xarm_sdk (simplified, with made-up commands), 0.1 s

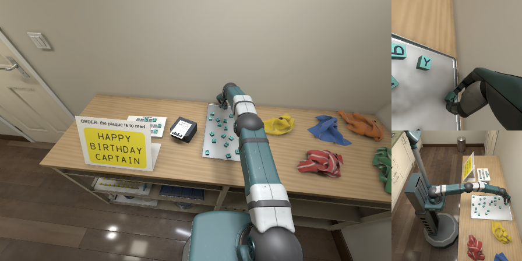R 844 81 27, 13 -37 -92, 78 61 -14, 12, tips 16 27 124, 16 64 126, 6 43 74. Base. Camera 17 182 747, 63 7 -77, 12 -99 0
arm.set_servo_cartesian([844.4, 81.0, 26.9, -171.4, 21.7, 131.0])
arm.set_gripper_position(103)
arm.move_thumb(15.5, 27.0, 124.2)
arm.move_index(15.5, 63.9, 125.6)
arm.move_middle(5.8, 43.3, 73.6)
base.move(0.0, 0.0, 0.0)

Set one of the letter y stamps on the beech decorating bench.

arm.set_servo_cartesian([841.5, 80.8, 46.8, -171.4, 21.7, 131.1])
arm.set_gripper_position(0)
arm.move_thumb(15.5, 37.0, 122.2)
arm.move_index(16.5, 53.9, 122.6)
arm.move_middle(5.8, 43.3, 70.7)
